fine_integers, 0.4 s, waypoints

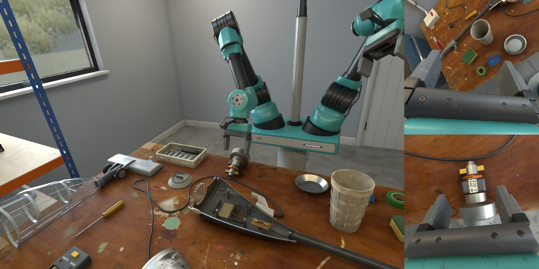R 589 -113 104, 38 0 -93, 0 -100 0, 76. L 524 299 409, 75 -11 -66, -56 -64 -53, 94. Camera 1312 214 540, -76 -50 -41, -51 85 -11
58905,-11321,10401,30825,67,6050,7564,52420,29855,40890,-23706,11716,-11475,9400

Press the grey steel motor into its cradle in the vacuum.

60419,-11791,5841,30798,-49,6076,3564,52450,29846,40873,-23709,11719,-11469,9400
